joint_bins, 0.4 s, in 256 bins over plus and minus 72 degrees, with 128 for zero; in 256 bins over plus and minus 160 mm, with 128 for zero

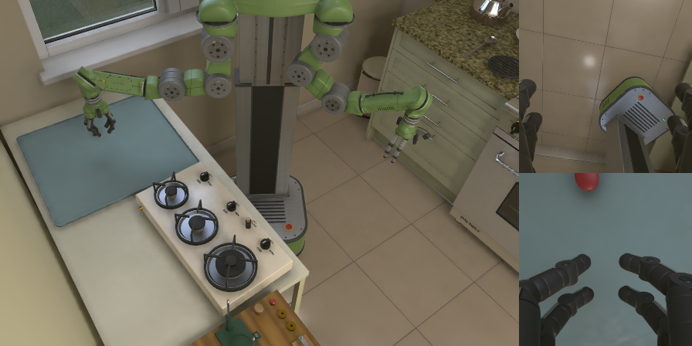R joints 88 2 71 31 133 130 -73, 96 -677 903, 0 1 -100, -46 89 1, 26, tips 19 -21 147, 18 21 146, -18 21 147, -18 -20 146. L joints 65 -31 75 70 64 -153 131, 227 515 911, 0 0 -100, 66 -75 0, 126, tips 18 74 147, 18 -74 147, -18 -74 147, -18 74 147. Torso joints 720. Base. Camera 1507 -146 2235, -66 5 -75, 5 100 3

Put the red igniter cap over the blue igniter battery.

140 161 99 113 138 111 113 52 128 128 128 128 128 128 128 128 128 128 128 128 128 128 128 128 128 128 128 255 128 128 128 128 128 128 128 128 128 128 128 128 128 128 128 128
